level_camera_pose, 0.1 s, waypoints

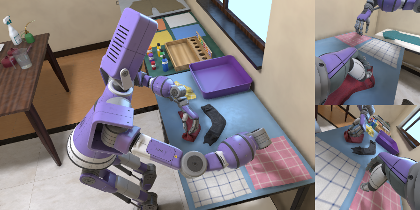R 257 1022 781, 0 100 0, -20 0 98, 48, tips 15 15 124, 21 78 126, 4 79 125, -12 79 122. L 24 1058 965, -29 79 -54, -88 1 47, 4, tips 16 -39 123, 21 -56 125, 4 -58 124, -12 -55 121. Base. Camera 1876, -9 66 75, 99 13 0
R564756445500600500480500598048t500500500i500500500m500500500r500500500 L506764491471579446412501547004t500500500i500500500m500500500r500500500 B500500500

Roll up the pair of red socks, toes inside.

R564755445500600500480500598048 L510766497463563431412501547001t500498500i500501500m500500499
